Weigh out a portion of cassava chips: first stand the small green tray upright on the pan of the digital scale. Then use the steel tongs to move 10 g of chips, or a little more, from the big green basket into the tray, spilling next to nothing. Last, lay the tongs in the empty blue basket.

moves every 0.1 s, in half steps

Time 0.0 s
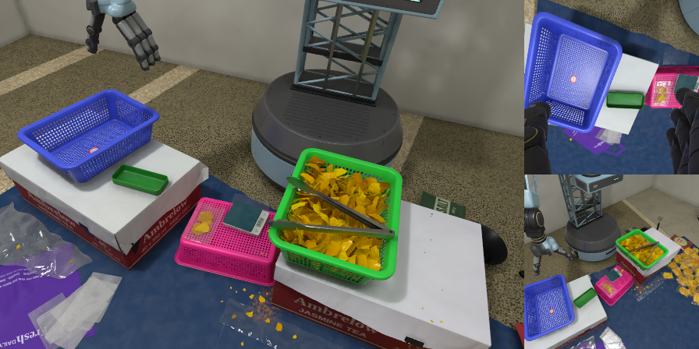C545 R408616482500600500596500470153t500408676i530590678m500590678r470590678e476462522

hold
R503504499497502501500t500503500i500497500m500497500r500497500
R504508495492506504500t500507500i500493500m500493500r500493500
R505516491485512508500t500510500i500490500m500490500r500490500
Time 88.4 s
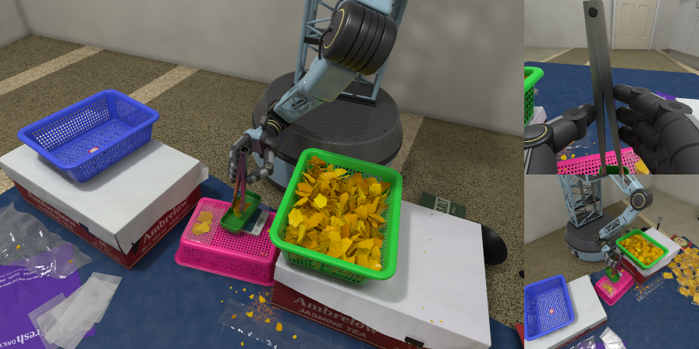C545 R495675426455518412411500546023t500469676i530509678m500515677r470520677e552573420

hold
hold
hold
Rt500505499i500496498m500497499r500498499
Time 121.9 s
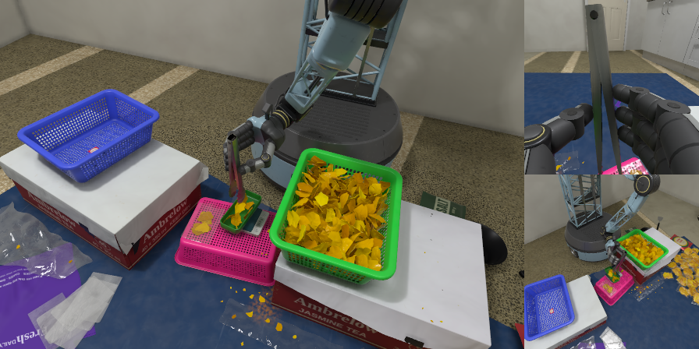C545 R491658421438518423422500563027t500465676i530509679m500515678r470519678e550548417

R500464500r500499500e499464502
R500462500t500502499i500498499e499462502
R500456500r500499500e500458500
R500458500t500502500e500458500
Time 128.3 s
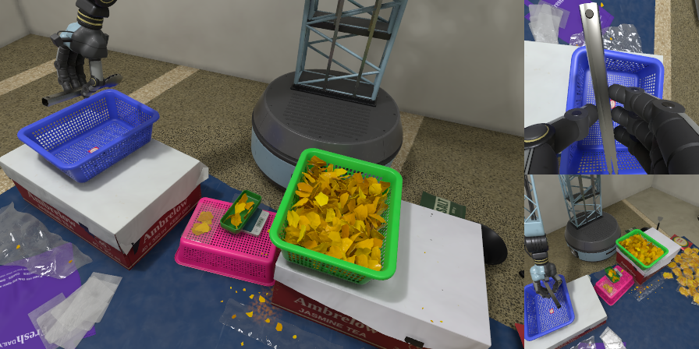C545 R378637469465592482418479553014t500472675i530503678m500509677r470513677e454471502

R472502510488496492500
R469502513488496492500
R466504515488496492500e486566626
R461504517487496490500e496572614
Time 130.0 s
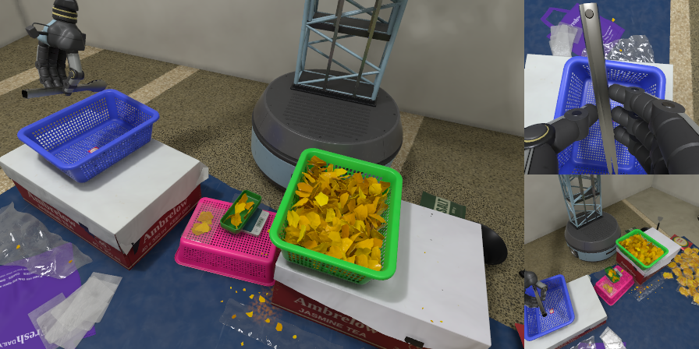C545 R362642475479591463413500550014t500472675i530503678m500509677r470514677e451504548

R500550500e501550498
R500550500e501548498
R500544500e501544498
R501534498e500536500
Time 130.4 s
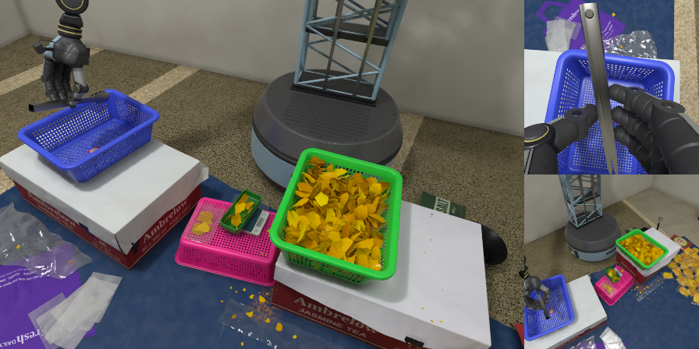C545 R362652475479591463413500550014t500472675i530503678m500509677r470514677e451515548

R501538498e500536500
R502540501e500538500
R502540501e500540500
R500532500e500534500
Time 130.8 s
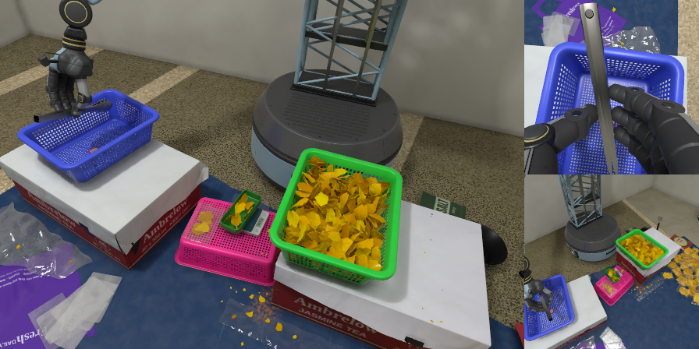C545 R362661475479591463413500550014t500472675i530503678m500509677r470514677e451523548

R500534500e500534500
R500538500e500538500
R500538500e500538500
R500534500e499534502
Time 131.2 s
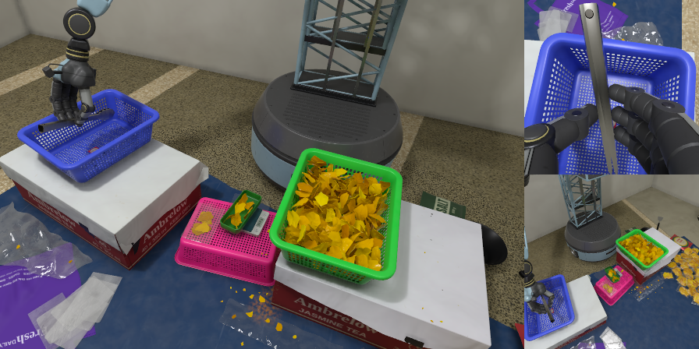C545 R362669475479591463413500550014t500472675i530503678m500509677r470514677e451532548

R500526500e499528504
R500514500
hold
hold
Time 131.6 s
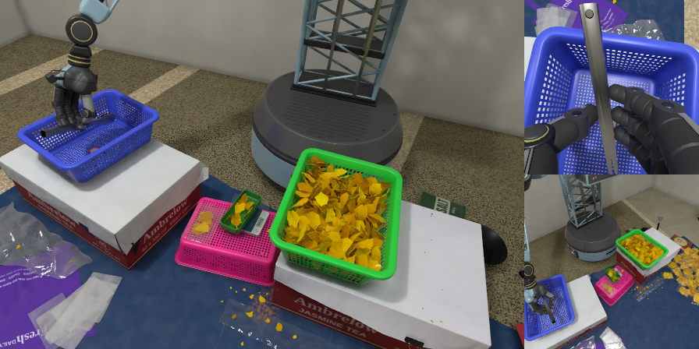C545 R362672475479591463413500550014t500472675i530503678m500509677r470514677e451535548

hold
hold
hold
R503508503503506499500
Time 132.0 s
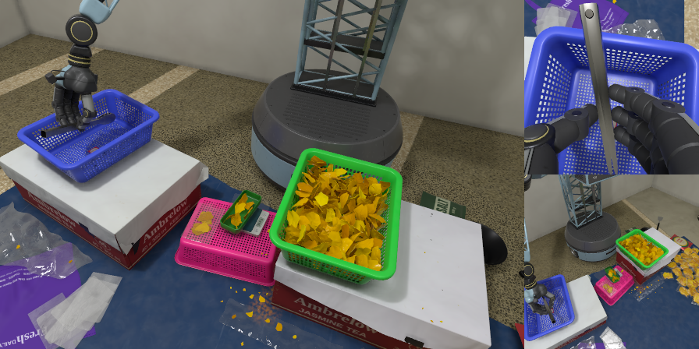C545 R362673475479591463413500550014t500472675i530503678m500509677r470514677e451536548

R505518504505512497500
R507526504506518495500
R508532507508522496500
R508536507508520496500
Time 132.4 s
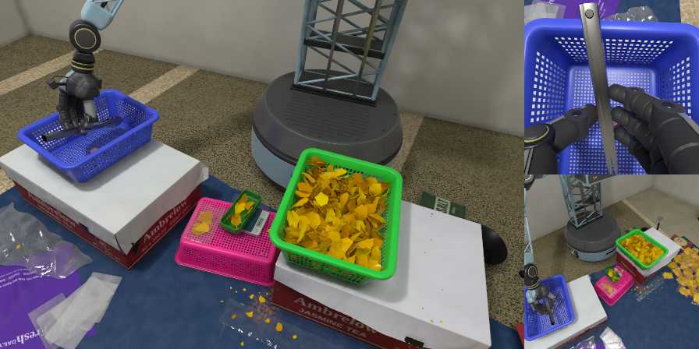C545 R363678476477592469420500560014t500472675i530503678m500509677r470514677e450534541

R507534504505516497500
R505532506504510499500
R503528503503506499500
R503524499
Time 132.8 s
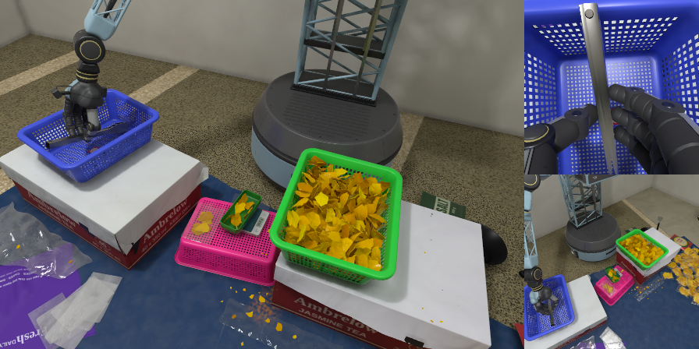C545 R365685477476594474426500567014t500472675i530503678m500509677r470514677e450537535

R500520500
R500514500
R501512498
hold
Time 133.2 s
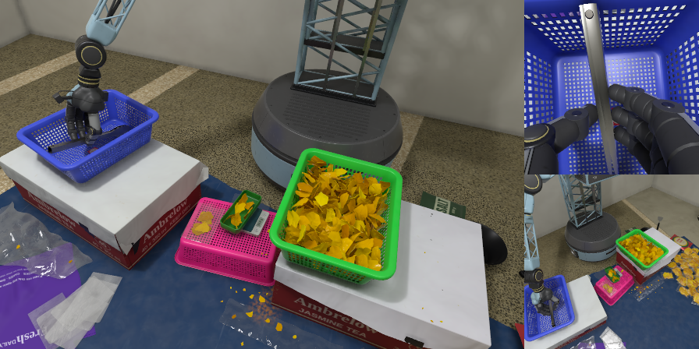C545 R365689477477594474426500567013t500472675i530503678m500509677r470513677e451541534

R500502500
hold
hold
R500500500500498500500t500508498i500495498m500497499r500497499
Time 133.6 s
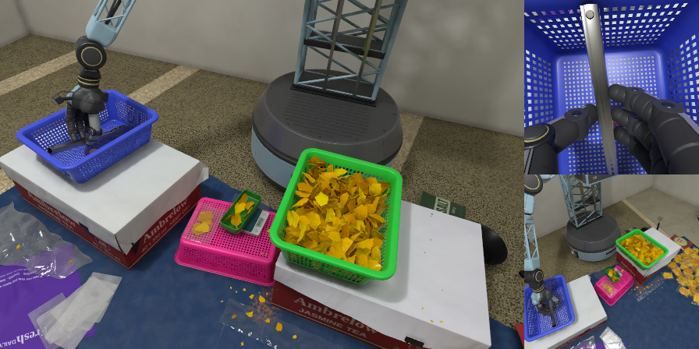C545 R365689477477594474426500567013t500472675i530503678m500509677r470513677e451541534

Rt500503500i500498500m500499500r500499500
R500500500500496500500t500499500i500501500m500501500r500501500
R500502500
R500502500500496500500t500499500m500501500r500501500
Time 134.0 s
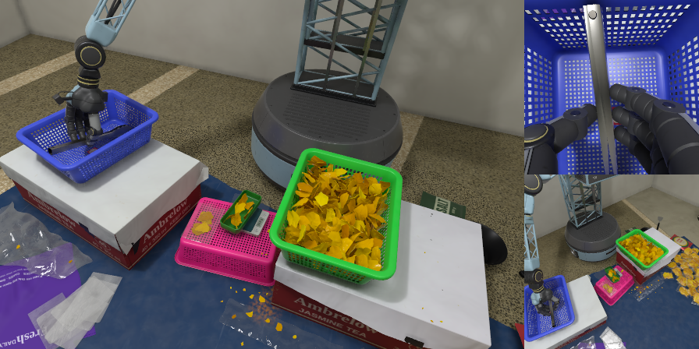C545 R365689477477594474424500565018t500469676i530506679m500510678r470515678e451542535

R500502500500496500500i500500499m500501499r500501499
R500502500500496500500t500499500i500502499m500502500r500503500
R500502500500496500500t500496499i500507498m500509499r500509500
R500502500500496500500t500491499i500513498m500516499r500516500
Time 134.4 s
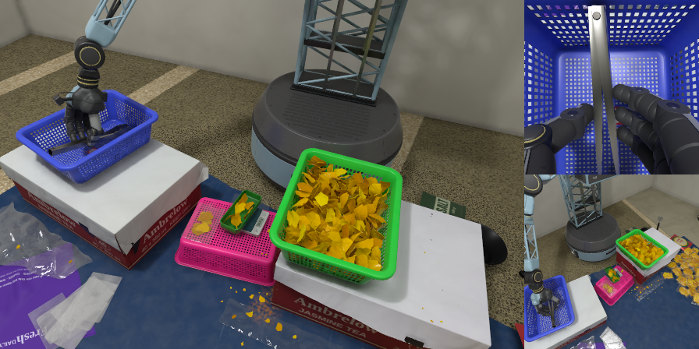C545 R365690477478594473423500563024t500466676i530509679m500514678r470518678e451543536

R500502500502496501500t500487499i500520498m500523499r500519500
R500502500503496499500t500485499i500524497m500524499r500520499
R500500500501496498500t500484498i500525496m500522499r500519498
R502502501500496500500t500484499i500529496m500511501r500517498
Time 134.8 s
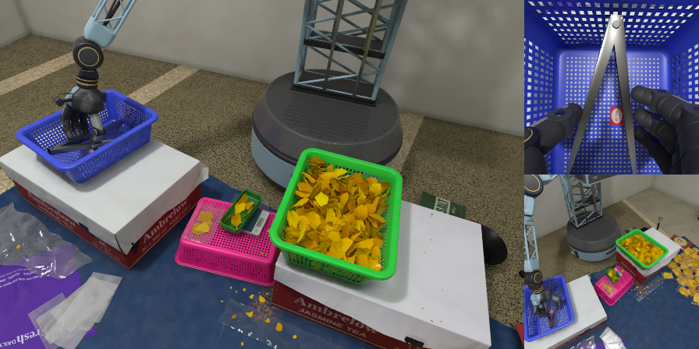C545 R365690477480594474421500561071t500447675i530536676m500542677r470545677e451545535

R502502501502496501500t500484498i500516501m500506501r500515498
R500502500503496499500t500486499i500508503m500505501r500511499
R500504500501496498500t500493501i500503503m500508501r500503501
R499504502501496498500t500496502i500505502m500510501r500501502
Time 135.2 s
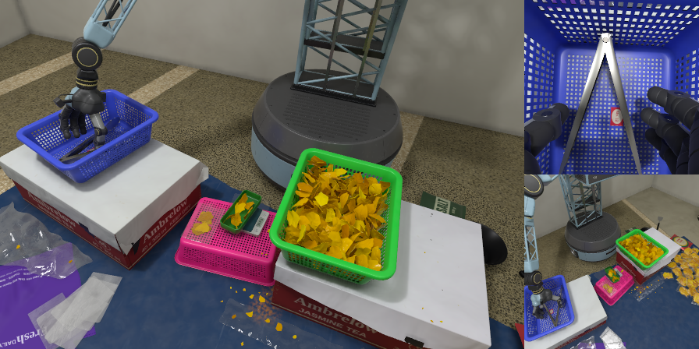C545 R365691477481595474419500558096t500432674i530553677m500550678r470559676e452546535

R499504502503496499500t500495502i500508501m500511500r500502502
R503504499503496499500t500493501i500510500m500511500r500506501
R503506499503496499500t500493501i500509500m500510500r500507501
R500504500503496499500t500496500
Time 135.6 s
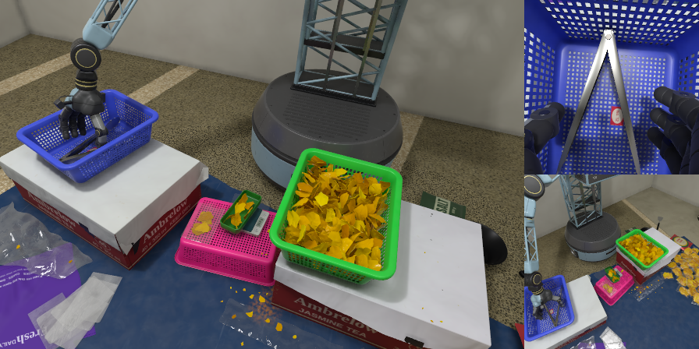C545 R365692478483595475417500556115t500425676i530563678m500563678r470564678e452548534

R500504500503496499500t500499500r500503500
R501504503503496499500t500502500
R501506503503496499500t500502500
R500506500503496499500t500502500
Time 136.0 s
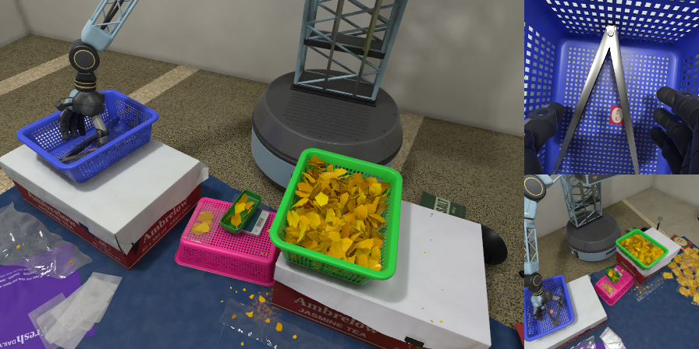C545 R365693478485596476415500553118t500425676i530566678m500566679r470566678e452550533

R500506500503496497500t500502500
R502506501505496497500t500503500
R502506501t500503500
Rt500503500
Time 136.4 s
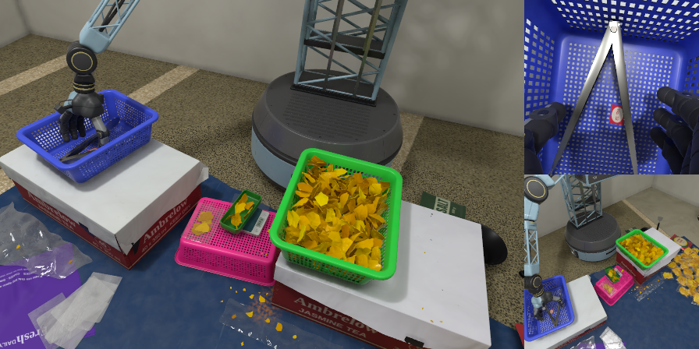C545 R365695478487597478414500551115t500428676i530566678m500566679r470567678e453552531

Rt500503500
R500500500
hold
hold
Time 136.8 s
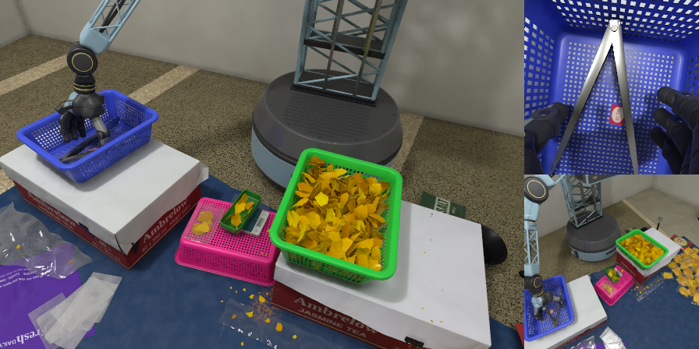C545 R365695478487597478414500551113t500430676i530566678m500566679r470567678e453552531

hold
R500480500e496486513
R500458500e492460518
R499434502
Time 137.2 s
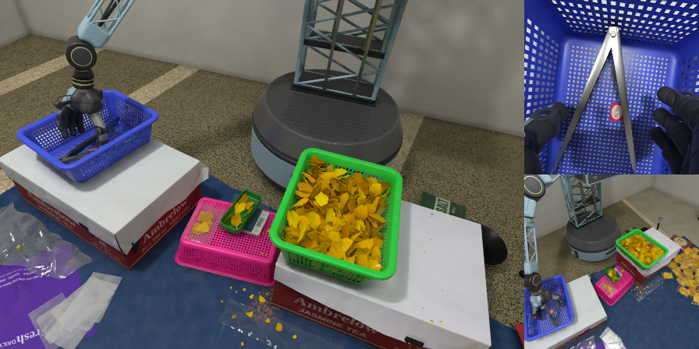C545 R365691478487597478414499551113t500431676i530566678m500566679r470567678e452548533

R503422499500498500500
R506410502498500506500
R511406504498500512500e494382527
R520412504497500516500e502380526
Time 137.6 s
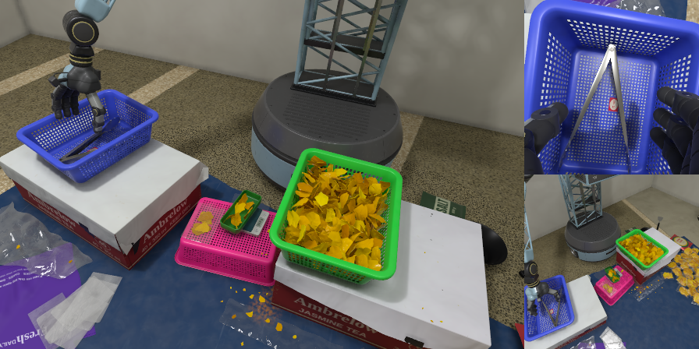C545 R367670478480595477414494551113t500431676i530566678m500566679r470567678e450525538

R524422503496502520500e507380504
R528430505495502524500e511376470
R530432505494502525500
R532436506494502525500
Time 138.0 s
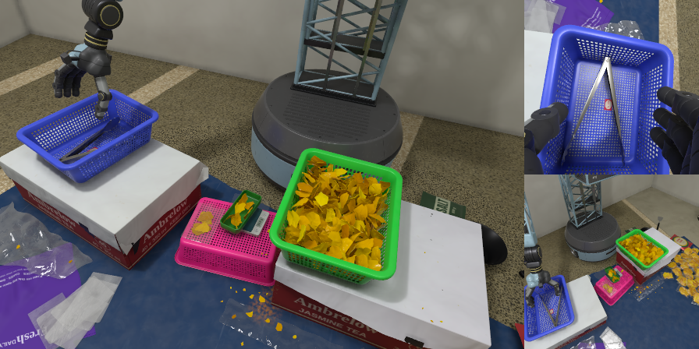C545 R373654479462589474417480553113t500431676i530566678m500566679r470567678e452498531

R530434505494502525500e532404399
R525434506494502525500e534422412
R518446508497502522500e527446433
R514464502499500516500e519468453
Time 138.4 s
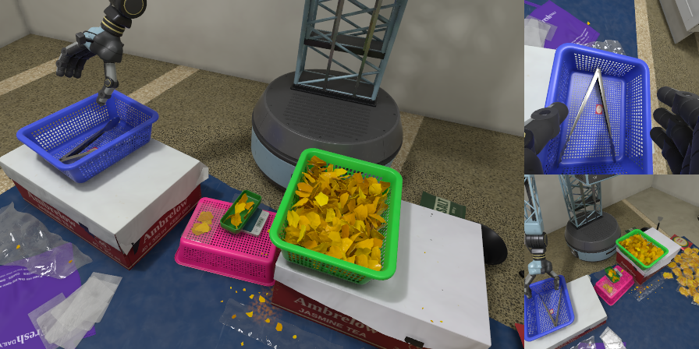C545 R378641481447580471423468555113t500431676i530566678m500566679r470567678e459481512

R508484500e510486476
R503496499499500502500
hold
hold
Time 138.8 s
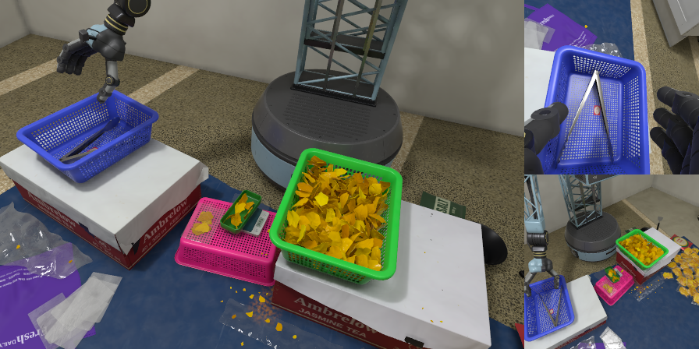C545 R378640481445579471423467555113t500431676i530566678m500566679r470567678e460479509

hold
hold
hold
hold
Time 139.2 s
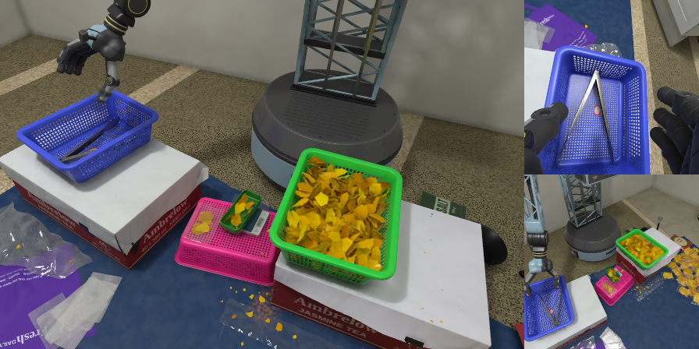C545 R378640481445579471423467555113t500431676i530566678m500566679r470567678e460479509

R500500500
hold
hold
hold
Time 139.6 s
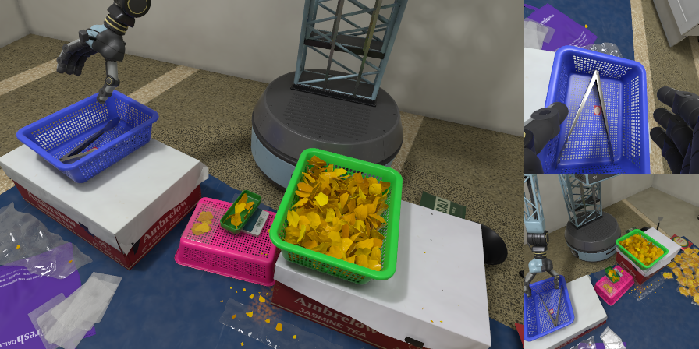C545 R378640481445579471423467555113t500431676i530566678m500566679r470567678e460479509

done
